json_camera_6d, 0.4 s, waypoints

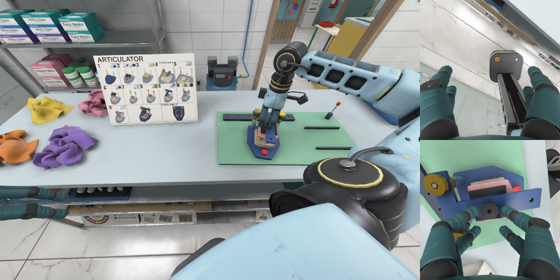R 211 -73 559, 0 64 77, -35 72 -60, 32, tips 19 -24 131, 19 24 131, -19 24 131, -19 -24 131. L -344 152 262, 0 65 76, 84 -42 35, 112, tips 19 66 131, 19 -66 131, -19 -66 131, -19 66 131. Base. Head -33 50. Camera 512, 0 -65 -76
{"right": {"position": [0.211, -0.073, 0.559], "rotation": [0.936, 0.270, -0.224, -0.351, 0.717, -0.602], "gripper": 0.032, "thumb": [0.019, -0.024, 0.131], "index": [0.019, 0.024, 0.131], "middle": [-0.019, 0.024, 0.131], "ring": [-0.019, -0.024, 0.131]}, "left": {"position": [-0.344, 0.152, 0.262], "rotation": [-0.549, -0.637, 0.541, 0.836, -0.419, 0.354], "gripper": 0.112, "thumb": [0.019, 0.066, 0.131], "index": [0.019, -0.066, 0.131], "middle": [-0.019, -0.066, 0.131], "ring": [-0.019, 0.066, 0.131]}, "base": [0.000, 0.000, 0.000], "head": [-0.580, 0.868]}

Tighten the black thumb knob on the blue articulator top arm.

{"right": {"position": [0.214, -0.059, 0.548], "rotation": [0.778, -0.479, 0.407, 0.628, 0.595, -0.501], "gripper": 0.032, "thumb": [0.019, -0.024, 0.131], "index": [0.019, 0.024, 0.131], "middle": [-0.019, 0.024, 0.131], "ring": [-0.019, -0.024, 0.131]}, "left": {"position": [-0.344, 0.152, 0.262], "rotation": [-0.549, -0.637, 0.541, 0.836, -0.420, 0.354], "gripper": 0.112, "thumb": [0.019, 0.066, 0.131], "index": [0.019, -0.066, 0.131], "middle": [-0.019, -0.066, 0.131], "ring": [-0.019, 0.066, 0.131]}, "base": [0.000, 0.000, 0.000], "head": [-0.580, 0.868]}
